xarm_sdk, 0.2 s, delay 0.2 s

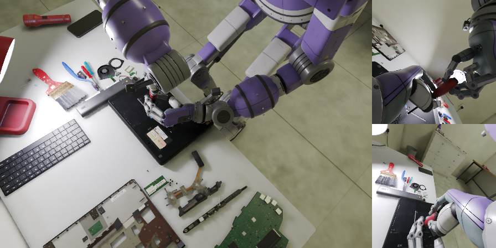R 409 -16 158, 3 2 -100, -43 -90 -3, 11, tips 17 36 122, 24 61 124, 6 64 124, -10 42 56. L 415 -25 106, 21 -98 -2, -98 -21 -5, 9, tips 16 -31 124, 21 -55 125, 4 -54 125, -9 -34 99. Base. Camera 655 340 788, -35 -30 -89, -76 65 8
right.set_servo_cartesian([408.8, -16.0, 157.6, -178.4, -1.0, -25.4])
right.set_gripper_position(99)
right.move_thumb(16.6, 36.1, 121.8)
right.move_index(24.2, 60.8, 123.6)
right.move_middle(6.3, 63.8, 123.7)
right.move_ring(-9.9, 42.3, 55.8)
left.set_servo_cartesian([415.0, -25.3, 106.2, -111.7, -87.0, -146.2])
left.set_gripper_position(78)
left.move_thumb(16.1, -30.5, 124.0)
left.move_index(20.9, -54.5, 125.4)
left.move_middle(3.8, -54.2, 125.0)
left.move_ring(-8.9, -34.4, 99.4)
base.move(0.0, 0.0, 0.0)

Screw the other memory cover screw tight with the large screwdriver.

right.set_servo_cartesian([410.5, -19.2, 154.6, -177.7, 0.2, -54.1])
right.set_gripper_position(0)
right.move_thumb(17.8, 65.2, 106.8)
right.move_index(21.2, 45.5, 117.0)
right.move_middle(5.4, 45.7, 115.7)
right.move_ring(-9.9, 42.0, 56.4)
left.set_servo_cartesian([415.3, -26.1, 106.2, -108.7, -87.1, -149.1])
left.set_gripper_position(82)
left.move_thumb(16.0, -30.5, 124.0)
left.move_index(21.4, -54.7, 125.2)
left.move_middle(3.7, -53.6, 124.2)
left.move_ring(-9.9, -35.3, 99.4)
base.move(0.0, 0.2, 0.0)
